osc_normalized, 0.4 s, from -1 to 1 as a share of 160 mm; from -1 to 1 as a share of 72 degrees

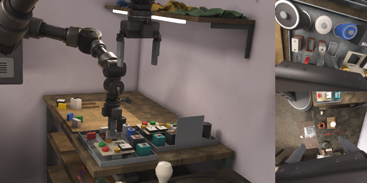R 461 -477 448, 0 0 -100, 97 26 0, 110. L 504 -43 55, 0 0 -100, 11 -99 0, 19. Camera 128 -1478 628, 31 92 -25, 95 -30 7

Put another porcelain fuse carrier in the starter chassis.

[0.000, 0.000, 0.000, 0.000, 0.000, 0.000, -1.00, 0.002, -0.001, -0.067, 0.000, 0.000, 0.000, 0.85]
